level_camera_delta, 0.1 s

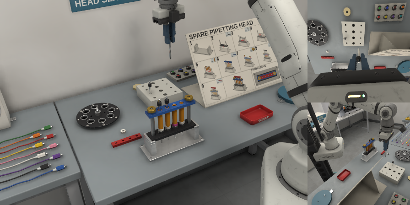R 36 395 1084, 0 100 0, 84 0 54, 13. Base. Camera 665, -3 52 85, 100 6 0

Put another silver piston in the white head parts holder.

R500540526501514501496 B500500500
